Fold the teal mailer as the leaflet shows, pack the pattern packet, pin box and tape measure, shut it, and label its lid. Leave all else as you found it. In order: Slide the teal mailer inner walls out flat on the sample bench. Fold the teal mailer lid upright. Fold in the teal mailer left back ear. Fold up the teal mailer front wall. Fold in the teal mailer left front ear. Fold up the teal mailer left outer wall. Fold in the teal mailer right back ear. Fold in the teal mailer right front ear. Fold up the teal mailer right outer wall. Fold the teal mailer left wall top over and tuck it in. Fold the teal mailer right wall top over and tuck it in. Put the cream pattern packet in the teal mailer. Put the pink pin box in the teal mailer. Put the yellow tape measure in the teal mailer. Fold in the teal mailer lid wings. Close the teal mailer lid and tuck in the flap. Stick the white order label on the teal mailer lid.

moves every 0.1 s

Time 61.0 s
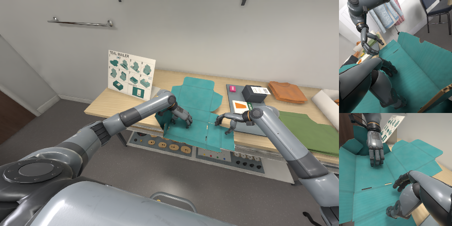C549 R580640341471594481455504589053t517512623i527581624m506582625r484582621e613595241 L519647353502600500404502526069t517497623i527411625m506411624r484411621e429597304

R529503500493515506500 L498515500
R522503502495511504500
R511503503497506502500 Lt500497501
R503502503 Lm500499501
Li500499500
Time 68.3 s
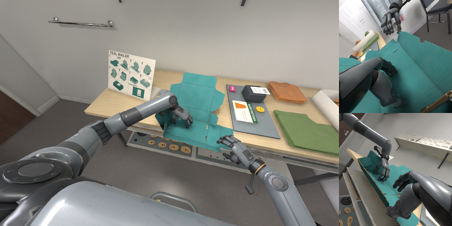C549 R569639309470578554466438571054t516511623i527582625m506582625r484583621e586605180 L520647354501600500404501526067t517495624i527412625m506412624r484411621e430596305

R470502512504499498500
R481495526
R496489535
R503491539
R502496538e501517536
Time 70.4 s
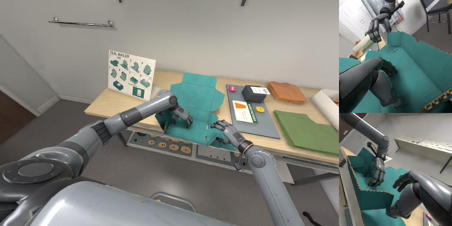C549 R565634329470577557465436568053t517512624i527582625m506582625r484583621e587614199 L520647354501600500404501526067t517495624i527412625m506412624r484411621e430596305

hold
R502502502
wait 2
R500501502
hold
R505505491501499501500t500494500i501506500m500506500r500505500
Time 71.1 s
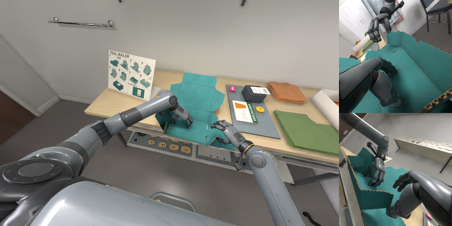C549 R565634329470576557465435568054t517512624i527582625m506582625r484583621e587614199 L520647354501600500404501526067t517495624i527412625m506412624r484411621e430596305

R515512471503498502500r499506500e504485470
R522516456505498503500r500504500e494483459
R523515452506498504500t500493500i501507500m500507500r499507500e479488461
R523517454506498504500t500495500i500504500m500505500r500504500e470495470
R522521458506498504500t500491500i501508500m500509500r499509500e470499480
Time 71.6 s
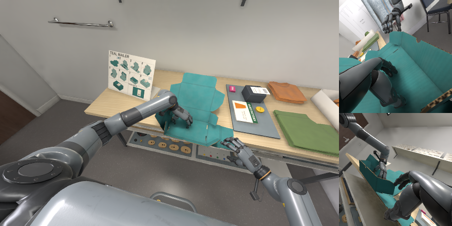C549 R575641307465570563466428561072t517503624i528592625m506592625r483592621e580608181 L520648354501600500404501526067t516495624i527412625m506412624r484411621e430596305

R521527465506497504500t500496500i500503500m500504500r500504500e478504492
R519535474505496503500t500492500i501507500m500507500r499508500e487508504
R516543483504494503500t500496500r500504500e497512516
R514550491504493503500t500492498i501507499m500509499r499508500e505515528
R512553498503493503500t500496499m500505500r500505500
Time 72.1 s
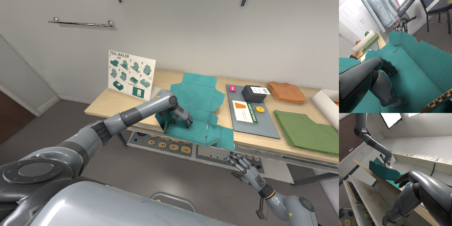C549 R585662293455560566466420549094t517492623i529602625m506603625r482603621e575613185 L520648354501600500404501526067t517495624i527412625m506412624r484411621e430596305

R510550504502494502500t500491497i501508497m500509498r499509498
R506539512501495501500t500488494i501512494m500512495r499512495
R500523522500497501500t500485493i502514492m500514492r499511494
R497506527499496500500m500510494r499510494
R498491525498493499500
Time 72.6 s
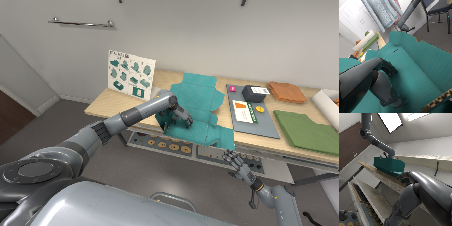C549 R585675301448557563464418544096t517475616i530617616m506619617r481618614e580619203 L520648354501600500404501526067t517495624i527412625m506412624r484411621e430596305

R501480519498489498500t500499499r500503499
R502471514498485498500
R502466513498483498500t500501501i500499501m500500501r500498502e527491511
R500465514498483498500t500508504i500495503m500497502e527490514
R496466515498484499500t500518507i499489505m500495502r500495503
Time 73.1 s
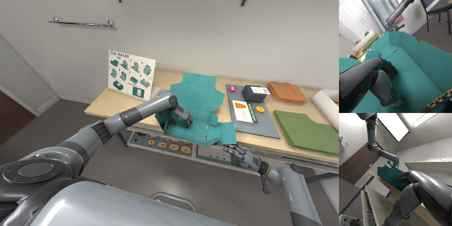C549 R585658308435561545450421534096t517480619i530615618m506616619r481617615e591615210 L520647354501600500403501526067t517495624i527412625m506412624r484411621e430596305

R493467516498485499500t500532508i499483506m500491502
R489468516499487499500t500529505i499485504m500493501r500495502
R486469516499489499500t501530501i499483504m500491503r500496502
R482472516498491498500t501517501i499487505m500491505r501493504
R479475518498493495500t500501502i500495504m500495504
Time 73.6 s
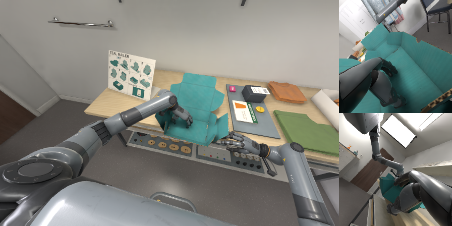C549 R577641315429564529441423524060t517520625i528592626m506602624r482607621e598612218 L520647354501600500404501526067t517495624i527412625m506412624r484411621e430596305

R474480520497494493500t499472498i501507500m500500501r501493502
R470485522496496490500i501511498r500495500
R469493523495497488500t500483497i501506498m500499500r500495500e508494514
R469500523495497486500
R470506523495497485500t500503500i500497499m500495500r500497500
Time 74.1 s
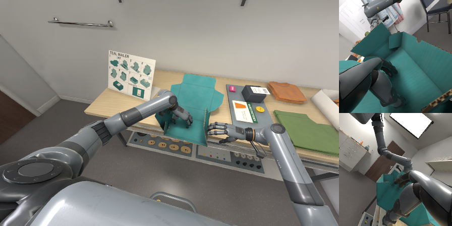C549 R562637325442580518424440524089t517494624i528599625m506600625r483600622e601610227 L520647354501600500403501526067t517495624i527412625m506412624r484411621e430596305

R472510520495498485500t500506501i500499500m500499500r500497499
R479510515496498488500t500518502i499492502m500496501
R490507509t501529500i499485502m500493501r500499500
Rt501522500i499487501m500495501
Rt500486498i500505498m500503500
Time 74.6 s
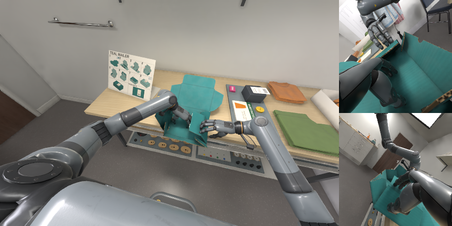C549 R555638330452587514417450524054t517521625i527590626m506593624r483597621e602608234 L520648354501600501403501526067t516495624i527412625m506412624r484411621e430596305

R501507502i501508498m500505501
Ri501509498m500506501
Ri500504499m500504501
Ri500499500m500503500
R500504502499500499500
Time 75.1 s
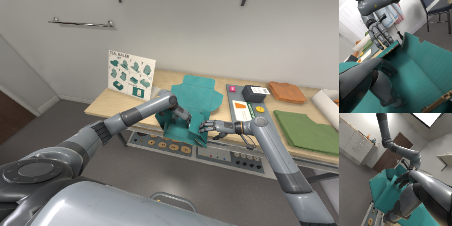C549 R555639330453587514416451524084t517497624i528598624m506598624r483597621e602608234 L520647354501600500403501526067t516495624i527412625m506412624r484411621e430596305

hold
hold
Rm500500501
hold
Rm500499500
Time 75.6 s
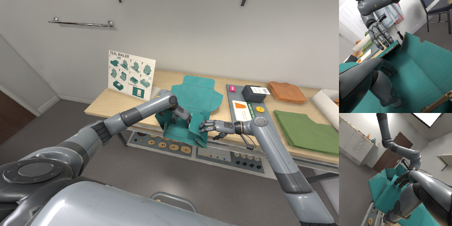C549 R555639330453587514416451524084t517497624i528597624m506599625r483597621e602608234 L520647354501600500403501526067t516495624i527412625m506412624r484411621e430596305

hold
Rm500498500
hold
Rm500497501
hold
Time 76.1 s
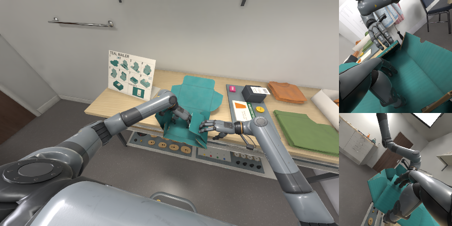C549 R555639330453587514416451524084t517497624i528597624m506599624r483597621e602608234 L520647354501600500403501526067t516495624i527412625m506412624r484411621e430596305

R502500502
R512484502500501502500m500497501
R523466502501501504500t500501500i500499500m500497500r500499500
R528460501499501500500
R529461500497501493500t500503500i500496500m500498500r500498500
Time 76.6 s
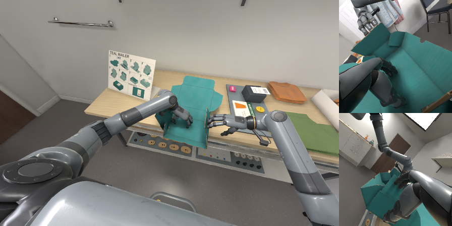C549 R563626330451586515418449525081t517498624i528596624m506595625r483596621e606605233 L520647354501600500403501526067t517495624i527412625m506412624r484411621e430596305

R525465502495501486500t500505500i499494500m500495500r501493500
R520469505494500483500t500505500i499494500r500496500
R510473514494501482500t500505500i499494500m500495500r500496500
R500477522494502482500t500507500i499493500m500493500r501493500
R494484529494502482500t500511500i499489500m500489500r501489500
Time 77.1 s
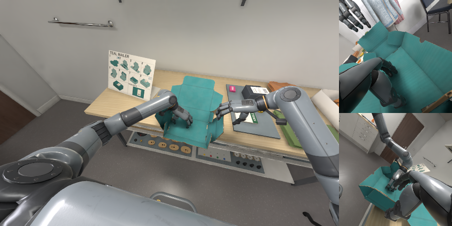C549 R571609335483598506407482531062t517507624i527585624m506586625r484587621e615592243 L520647354501600500403501526067t517495624i527412625m506412624r484411621e430596305

R492492533494502483500t500511500i499487500m500488500r501489500
R491502535495501485500t500511500i499488500m500488500r501488500
R491511537496500487500t500510500i499490500m500489500r501488500
R491518538496500487500t500509500i500495500m500495500r500495500
R492519537496500488500t500501500r500495500
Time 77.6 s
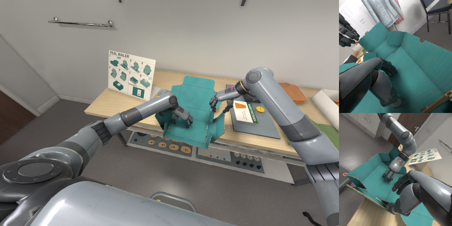C549 R567612353509599496406510532031t517522624i526570625m506571625r485572621e609583265 L520647354501600500403501526067t517495624i527412625m506412624r484411621e430596305

R494513524498500493500t501515496i499490498m500494498
R498507510t500502500i500499500m500498500
Rt501510498i500495499m500496499
Rt499495502i500504501m500501501
R500502502500500500500
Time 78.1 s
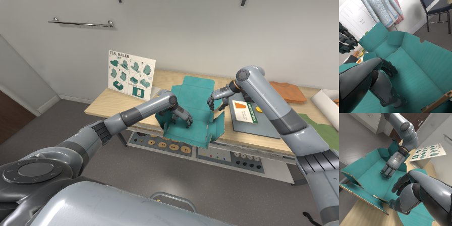C549 R566614356513599495406514532022t517528623i525566624m506567624r485569621e605581271 L520647354501600500403501526067t517495624i527412625m506412624r484411621e430596305

hold
R501510504499500500500t500498500m500501500
R502523507497500500500
R503532509495500500500
R504534510494500500500
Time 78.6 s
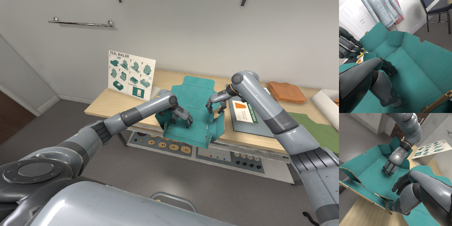C549 R567622358514599491406516532027t517525624i525568625m506569625r485569621e603583273 L520647354501600500403501526067t517495624i527412625m506412624r484411621e430596305

R503535510495500500500
R503535510495500500500
R503527508
R502514505499500500500
hold
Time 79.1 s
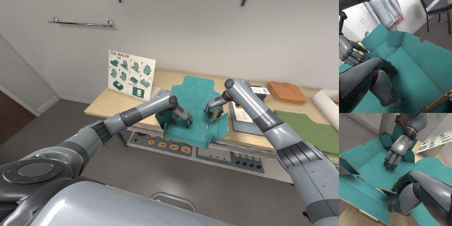C549 R569636361514598484407518531032t517520624i525568625m506569625r485569621e597584277 L520648354501600500403501526067t517495624i527412625m506412624r484411621e430596305

Rt500506499
Rt500504499i500495500m500495500r501494500
hold
Rt500501500i500495500m500495500r501494500
Ri500495500m500495500r501494500
